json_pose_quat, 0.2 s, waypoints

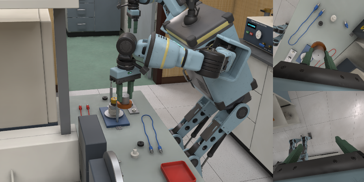R 305 -421 215, 0 0 -100, 0 -100 0, 110. L 584 412 171, 1 0 -100, 93 37 1, 37. Base. Camera 901 1500 716, -29 -86 -42, -95 30 4
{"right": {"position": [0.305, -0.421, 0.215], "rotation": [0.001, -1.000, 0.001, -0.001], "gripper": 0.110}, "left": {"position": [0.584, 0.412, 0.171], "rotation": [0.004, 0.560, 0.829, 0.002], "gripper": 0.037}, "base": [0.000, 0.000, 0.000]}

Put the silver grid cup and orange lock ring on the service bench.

{"left": {"position": [0.584, 0.427, 0.139], "rotation": [0.002, 0.742, 0.671, 0.002], "gripper": 0.029}}
